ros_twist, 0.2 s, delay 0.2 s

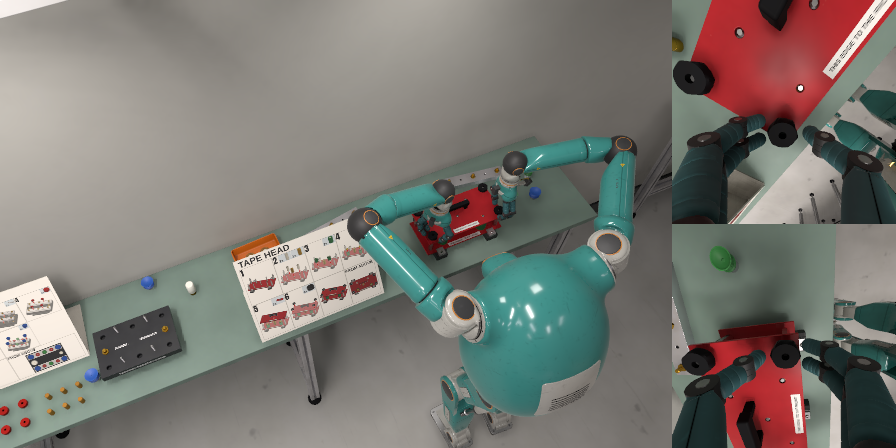R 392 -153 979, 1 1 -100, -100 6 -1, 39, tips 0 -29 145, 12 27 146, -12 28 147. L 388 89 976, 2 1 -100, -86 -52 -2, 40, tips 0 29 146, 12 -28 147, -12 -28 147. Base. Camera -490 720 2639, 52 -18 -83, -38 -93 -4

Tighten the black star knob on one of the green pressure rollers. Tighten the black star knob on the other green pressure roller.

right_twist: {linear: {x: -0.006, y: 0.003, z: -0.002}, angular: {x: 0.00, y: -0.01, z: 2.15}}
right_gripper: {position: 0.039}
right_thumb: {thumb_x: 0.000, thumb_y: 0.000, thumb_z: 0.000}
right_index: {index_x: 0.000, index_y: 0.000, index_z: 0.000}
right_middle: {middle_x: 0.000, middle_y: 0.000, middle_z: 0.000}
left_twist: {linear: {x: 0.005, y: -0.001, z: -0.001}, angular: {x: -0.03, y: -0.05, z: 2.19}}
left_gripper: {position: 0.040}
left_thumb: {thumb_x: 0.000, thumb_y: 0.000, thumb_z: 0.000}
left_index: {index_x: 0.000, index_y: 0.000, index_z: 0.000}
left_middle: {middle_x: 0.000, middle_y: 0.000, middle_z: 0.000}
cmd_vel: {linear: {x: 0.000, y: 0.000}, angular: {z: 0.00}}
